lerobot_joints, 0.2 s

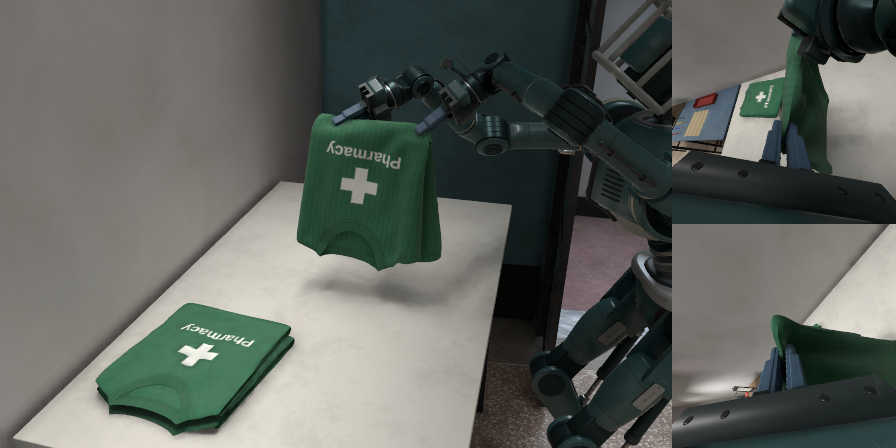R joints 85 2 -38 57 33 -62 79, 740 -12 1214, 85 34 -39, -16 -54 -83, 7. L joints 127 15 -97 91 -107 91 -140, 553 48 1218, 77 20 -60, -25 -77 -59, 9. Torso joints 363. Base. Camera 624 1528 1658, 7 -91 -41, -100 -8 -1
{"right_j1.pos": 84.7, "right_j2.pos": 1.7, "right_j3.pos": -38.2, "right_j4.pos": 56.8, "right_j5.pos": 32.9, "right_j6.pos": -62.3, "right_j7.pos": 79.3, "right_grip.pos": 7, "left_j1.pos": 126.9, "left_j2.pos": 14.8, "left_j3.pos": -97.5, "left_j4.pos": 90.7, "left_j5.pos": -107.5, "left_j6.pos": 90.6, "left_j7.pos": -139.7, "left_grip.pos": 8, "t1.pos": 363.2, "forward.pos": 0.0, "left.pos": 0.0, "turn_left.pos": 0.0}

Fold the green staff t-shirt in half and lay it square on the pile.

{"right_j1.pos": 84.9, "right_j2.pos": -0.4, "right_j3.pos": -37.5, "right_j4.pos": 53.2, "right_j5.pos": 31.6, "right_j6.pos": -58.0, "right_j7.pos": 80.9, "right_grip.pos": 5, "left_j1.pos": 126.9, "left_j2.pos": 16.1, "left_j3.pos": -98.7, "left_j4.pos": 90.8, "left_j5.pos": -109.0, "left_j6.pos": 89.7, "left_j7.pos": -142.2, "left_grip.pos": 7, "t1.pos": 363.2, "forward.pos": 0.3, "left.pos": 0.1, "turn_left.pos": 0.0}
